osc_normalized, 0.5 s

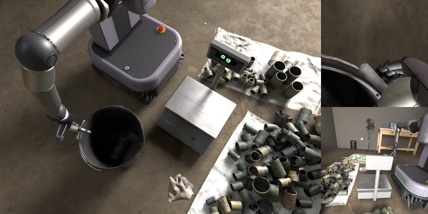R 114 -516 243, 60 24 -77, -71 -28 -64, 67, tips 12 -1 104, 18 79 105, 3 80 106, -11 80 102. Camera 541 -517 1136, -23 30 -93, 82 57 -1

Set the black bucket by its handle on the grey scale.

[0.005, 0.002, 0.302, 0.000, 0.000, 0.000, 0.34, 0.007, 0.164, -0.018, 0.000, -0.104, -0.006, 0.000, -0.074, -0.005, 0.006, -0.065, 0.001]
